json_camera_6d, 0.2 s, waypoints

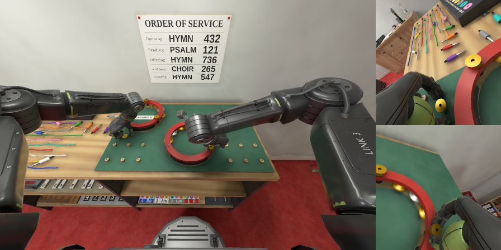R 96 91 531, -1 70 72, 77 -46 45, 18, tips 15 31 124, 24 63 125, 7 65 125, -10 43 56, -22 42 51. L -317 51 629, 0 70 71, 98 -13 13, 38, tips 15 -20 124, 24 -73 125, 6 -73 125, -10 -40 66, -21 -39 59. Base. Head 0 46. Camera 518, 0 -70 -72
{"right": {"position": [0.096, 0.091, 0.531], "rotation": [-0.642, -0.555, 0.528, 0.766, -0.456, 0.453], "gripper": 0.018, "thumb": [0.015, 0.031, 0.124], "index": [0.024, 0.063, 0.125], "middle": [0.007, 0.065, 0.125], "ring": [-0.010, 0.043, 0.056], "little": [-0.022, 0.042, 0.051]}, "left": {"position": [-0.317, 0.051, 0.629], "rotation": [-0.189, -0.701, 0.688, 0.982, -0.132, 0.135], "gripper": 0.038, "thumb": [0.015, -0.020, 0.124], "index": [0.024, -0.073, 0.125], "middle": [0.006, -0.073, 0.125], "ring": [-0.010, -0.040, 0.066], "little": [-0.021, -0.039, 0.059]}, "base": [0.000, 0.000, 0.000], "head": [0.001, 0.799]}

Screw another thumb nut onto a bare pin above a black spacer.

{"right": {"position": [0.097, 0.089, 0.530], "rotation": [-0.731, -0.498, 0.467, 0.682, -0.515, 0.519], "gripper": 0.004, "thumb": [0.015, 0.043, 0.121], "index": [0.023, 0.060, 0.124], "middle": [0.006, 0.056, 0.122], "ring": [-0.010, 0.043, 0.056], "little": [-0.022, 0.042, 0.051]}, "left": {"position": [-0.317, 0.051, 0.629], "rotation": [-0.189, -0.701, 0.688, 0.982, -0.132, 0.136], "gripper": 0.038, "thumb": [0.015, -0.020, 0.124], "index": [0.023, -0.073, 0.125], "middle": [0.006, -0.073, 0.125], "ring": [-0.010, -0.040, 0.066], "little": [-0.021, -0.039, 0.059]}, "base": [0.000, 0.000, 0.000], "head": [0.001, 0.799]}
